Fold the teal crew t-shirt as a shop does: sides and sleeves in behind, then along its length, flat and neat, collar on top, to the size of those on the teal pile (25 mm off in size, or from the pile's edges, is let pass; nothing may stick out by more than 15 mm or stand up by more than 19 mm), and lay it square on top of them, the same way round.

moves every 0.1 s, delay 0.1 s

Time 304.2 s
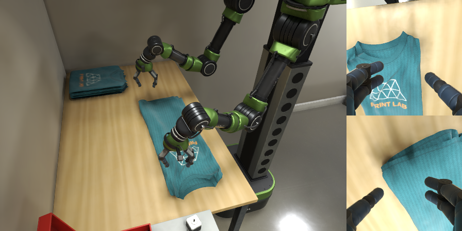C539 R467679544505600501600495499062t500460646i512539647m488539647e550666575 L509679408505600501401505490062t500540645i512461647m488461647e583663458

R534487505499502503500 L519487520500504504500
R533488505499502503500 L519488519500504504500
R524492503 L513491514500503502500
L507495507
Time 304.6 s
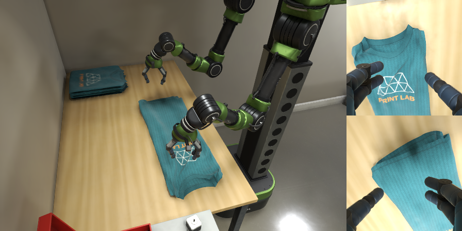C539 R477675545501600500600499496062t500460646i512539647m488539647e557669577 L515675414501600500400501494062t500540645i512461647m488461647e588666461

hold
hold
R501500501500500500500
hold
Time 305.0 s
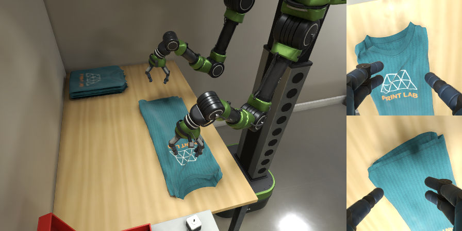C539 R480674546501600500600499496062t500460646i512539647m488539647e559669578 L516674415500600500400500495062t500540645i512461647m488461647e589666462

hold
R501499501
hold
R500501500 L500501501
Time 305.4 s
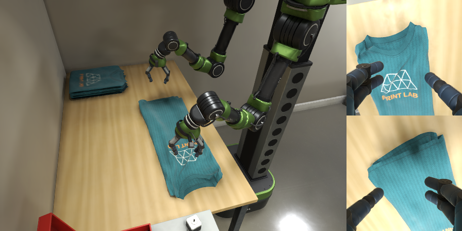C539 R480674546500600500600500496062t500460646i512539647m488539647e559669578 L516673416500600500400500495062t500540645i512461647m488461647e589666462

R500504501 L500504501
R501506501 L501506501
R501508501 L502508501
R501508501 L501508501
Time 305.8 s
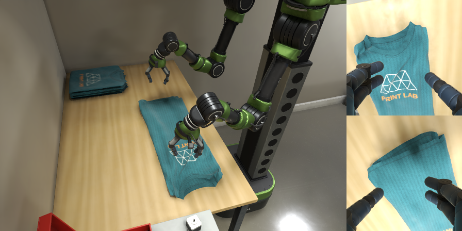C539 R480675546500600500600500496062t500460646i512539647m488539647e560670578 L516675416501600500400501495062t500540645i512461647m488461647e589667463

R501508501 L501508501
R501507501 L500507500
R501507501 L501507501
R501507500 L501507501
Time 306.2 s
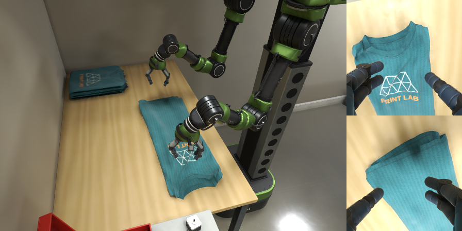C539 R480678546500600500600500496062t500460646i512539647m488539647e561670579 L516678416500600500400500495062t500540645i512461647m488461647e590667464

R501508500 L501508501
R501507501 L501508501
R501507501 L501508501
R501507501 L501507501
